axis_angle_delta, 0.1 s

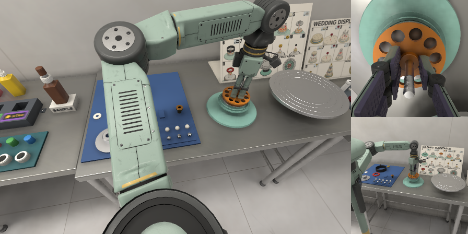R 636 -315 97, 0 0 -100, 91 -41 0, 24. Base. Head -10 50. Camera 232 -13 486, 63 -11 -77, -17 -99 0

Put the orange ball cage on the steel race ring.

position: 0.0 0.1 -1.1; rotation: -0.72 -0.58 0.39 0.1; gripper: 1.8
base: 0.0 0.0 0.0
head: 0.0 -0.1
